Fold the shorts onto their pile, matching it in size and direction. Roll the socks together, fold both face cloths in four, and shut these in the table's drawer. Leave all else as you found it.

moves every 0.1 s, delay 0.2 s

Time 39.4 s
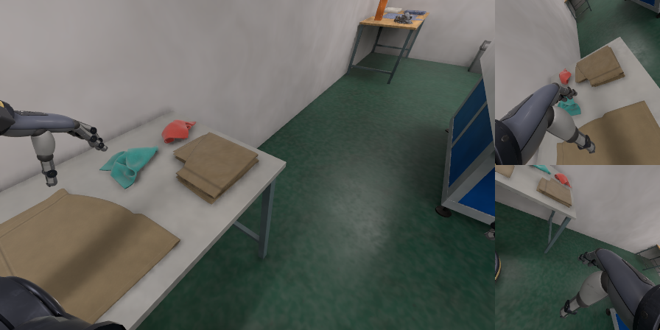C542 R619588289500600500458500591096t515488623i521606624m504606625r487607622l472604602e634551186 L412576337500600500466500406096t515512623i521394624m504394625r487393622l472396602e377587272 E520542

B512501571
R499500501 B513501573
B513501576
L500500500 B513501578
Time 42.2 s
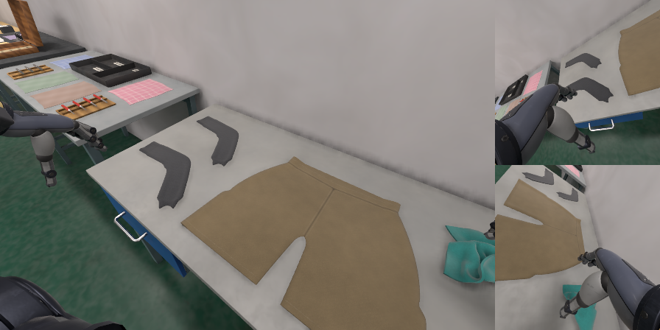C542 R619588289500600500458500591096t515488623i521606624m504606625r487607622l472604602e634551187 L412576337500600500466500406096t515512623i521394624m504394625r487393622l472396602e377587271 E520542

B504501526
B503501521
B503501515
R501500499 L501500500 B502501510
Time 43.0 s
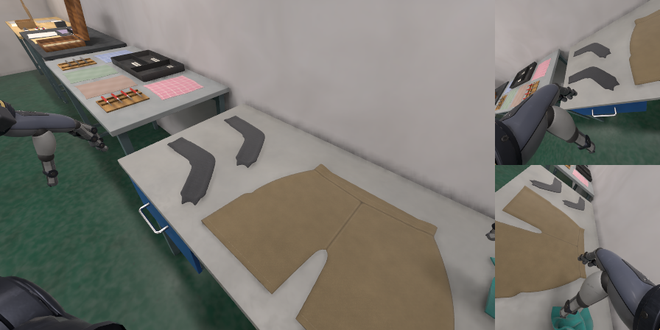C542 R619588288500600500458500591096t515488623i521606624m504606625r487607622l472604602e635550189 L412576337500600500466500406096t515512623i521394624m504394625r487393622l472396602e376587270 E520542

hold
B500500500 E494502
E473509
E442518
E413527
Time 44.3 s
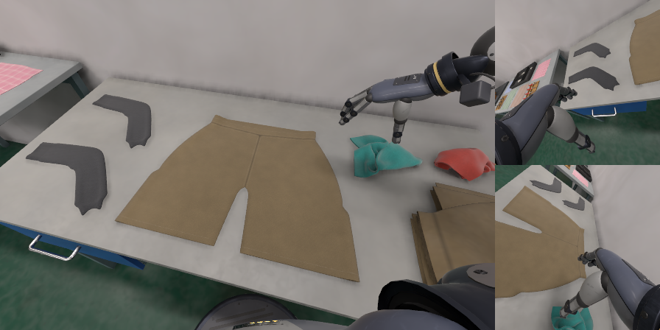C552 R571585343500600500417500555096t515488623i521606624m504606625r487607622l472604602e636547266 L369573276500600500520500402096t515512623i521394624m504394625r487393622l472396602e374584200 E489552

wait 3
L501501501500501500500
L502504503499503499500
L502506505499505499500e500503505
L503508507499507499500e500505507
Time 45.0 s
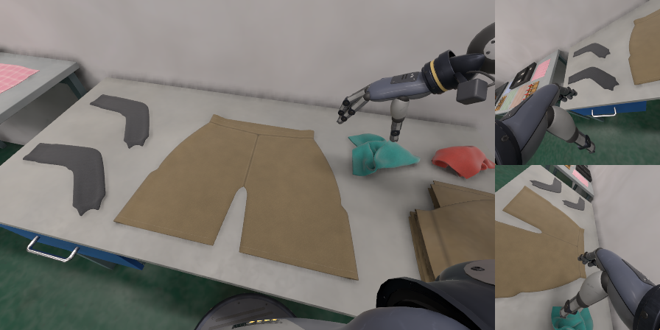C552 R570585344500600500416500555096t515488623i521606624m504606625r487607622l472604602e636547268 L369573275500600500520500402096t515512623i521394624m504394625r487393622l472396602e374584199 E488552

L505510508498509499500e499504508
L507512510498511498500e500507509
L508513512499513498500e500507511
L509515514499514498500e500507512
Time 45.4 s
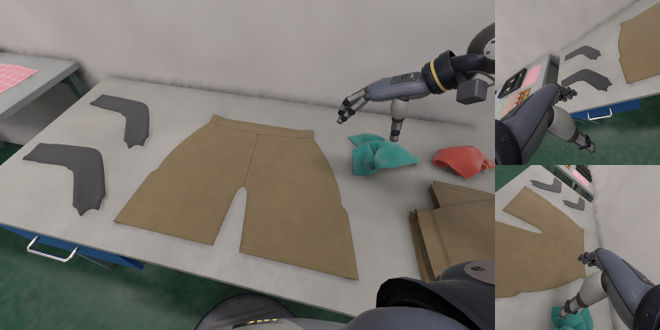C552 R570585344500600500416500555096t515488623i521606624m504606625r487607622l472604602e636547268 L371577278501600497509497400096t515512623i521394624m504394625r487393622l472396602e374585201 E488552

L511517516498516498500e499507514
L513517518499518497500e499505516
L516518519500519497500e500507517
L517518519500520498500e501509519
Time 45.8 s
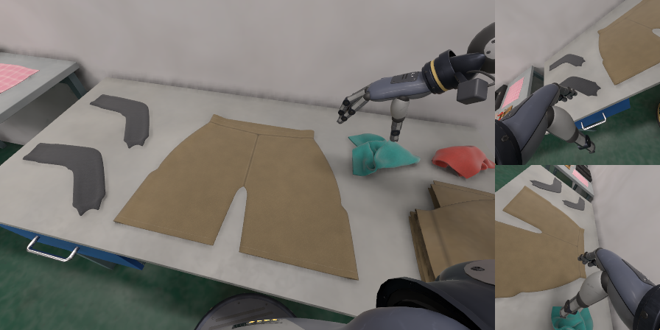C552 R570585344500600500416500555096t515488623i521606624m504606625r487607622l472604602e636547268 L375583284504600494487494401096t515512623i521394624m504394625r487393622l472396602e373588207 E488552

L519518520500522498500e500506520
L521518522501522498500e500504521
L522518522501523498500e500505522
L523518521502523498500
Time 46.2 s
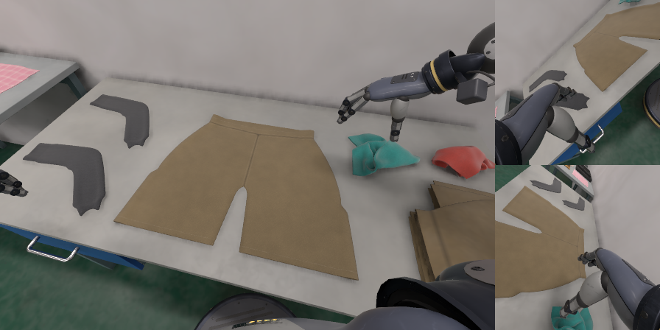C552 R570585344500600500416500555096t515488623i521606624m504606625r487607622l472604602e636547268 L383592293505599491456494410096t515512623i521394624m504394625r487393622l472396602e373591215 E488552

L524517521502523498500
L525516520503523498500e501501524
L525515519503523498500e501499523
L524515517503523499500e500497523
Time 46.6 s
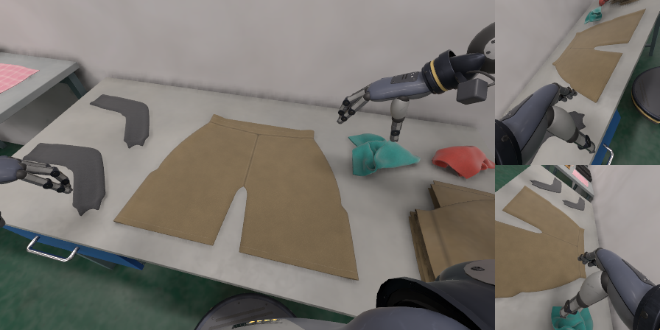C552 R570585344500600500416500555096t515488623i521606624m504606625r487607622l472604602e636547268 L394600304504600491424497435096t515512623i521394624m504394625r487393622l472396602e373592226 E488552

L523515516503522499500e500495522
L522514515503521499500e500494521
L520513513503520499500e500493520
L519512511503518500500e501493519
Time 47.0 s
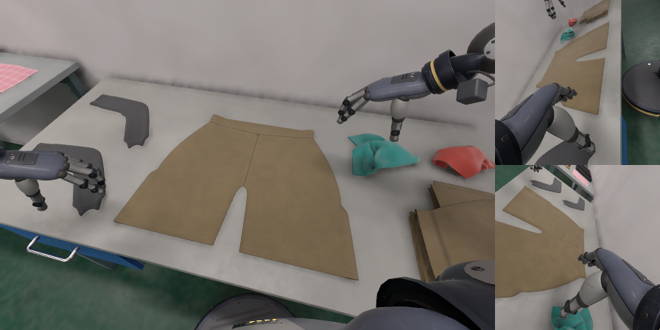C552 R570585344500600500416500555096t515488623i521606624m504606625r487607622l472604602e636547268 L404606310503600493408501461096t515512623i521394624m504394625r487393622l472396602e373590236 E488552

L516511510503517500500e501492518
L514511509502516500500e500491516
L511511507502514500500e500491515
L510509506502513500500e500491513
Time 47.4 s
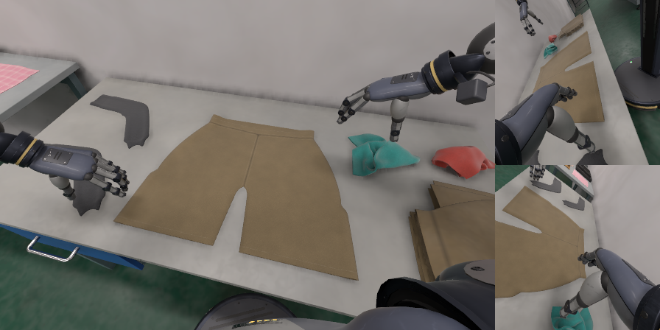C552 R570585344500600500416500555096t515488623i521606624m504606625r487607622l472604602e636547268 L412612316502600496401502490096t515512623i521394624m504394625r487393622l472396602e374587245 E488552

L508508505502511501500e500491512
L506507504501509501500e500491510
L504506503501508500500e500492508
L503505503501507500500e501495507
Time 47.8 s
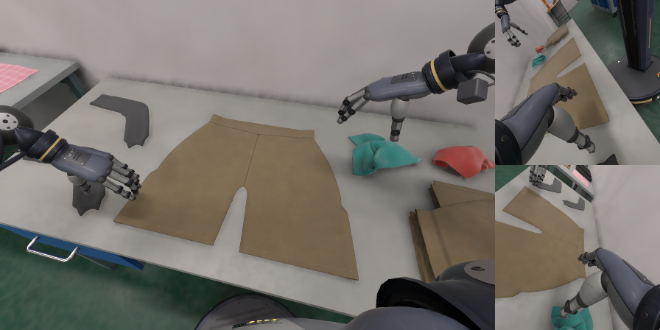C552 R570585344500600500416500555096t515488623i521606624m504606625r487607622l472604602e636547268 L417617319500600499401501512096t515512623i521394624m504394625r487393622l472396602e374583252 E488552

L502503502501505500500e501496506
L501502501501503500500
L500501501500502500500
L500501500
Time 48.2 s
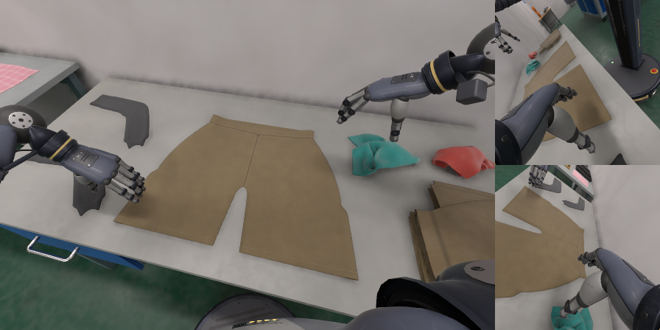C552 R570585344500600500416500555096t515488623i521606624m504606625r487607622l472604602e636547268 L418619320500600500402500521096t515512623i521394624m504394625r487393622l472396602e374581255 E488552

hold
L500500500
hold
Rt500502501i500498501m500497500r500498500l500498501 Lt500498501i500502501m500502500r500503500l500502501
R493502504t500510501i500490501m500489500r500489500l500492504 Lt500490501i500510501m500511500r500511500l500508504
R485504508501500499500t500511501i500489501m500488500r500488500l500492504 Lt500489501i500511501m500512500r500512500l500508504
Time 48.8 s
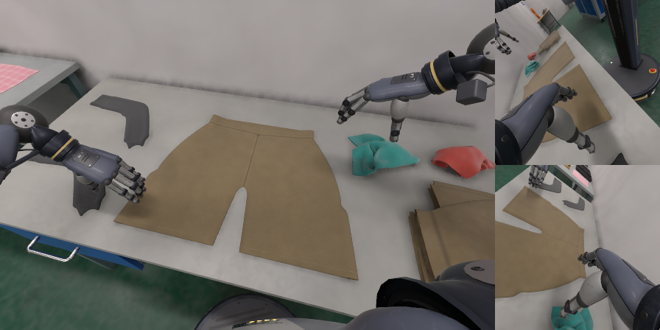C552 R570585344500600500416500555096t515488623i521606624m504606625r487607622l472604602e636547268 L418619320500600500403500522096t515512623i521394624m504394625r487393622l472396602e374581256 E488552

R476507514502499498500t500513500i500488500m500488500r500488500 Lt500487500i500512500m500512500r500512500
R467508520503499498500t500512500i500489500m500488500r500488500l501494503 L500501500t500488500i500511500m500512500r500512500l501506503
R462509522503499498500t500513500i500488500m500488500r500488500l501488503 Lt500487500i500512500m500512500r500512500l501513503
R461510521504499498500t500506500i500498500m500499500r500494500l500491502 L499502500t500493500i500505500m500506500r500505500l500511502
